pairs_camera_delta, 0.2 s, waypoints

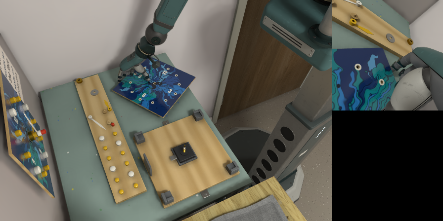R -131 -123 1097, 7 57 82, -100 7 4, 70, tips 16 -11 122, 16 105 124, 6 43 74. Base. Camera 840, -1 -60 -80

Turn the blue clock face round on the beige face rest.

position x=+0 y=+12 z=-6 rotation rx=+4.5 ry=-5.2 rz=-6.1 grip=-16 thumb thumb_x=+0 thumb_y=+4 thumb_z=+1 index index_x=+0 index_y=-3 index_z=+1 middle middle_x=+0 middle_y=+0 middle_z=+0 | base forward=+0 left=+0 turn_left=+0.0
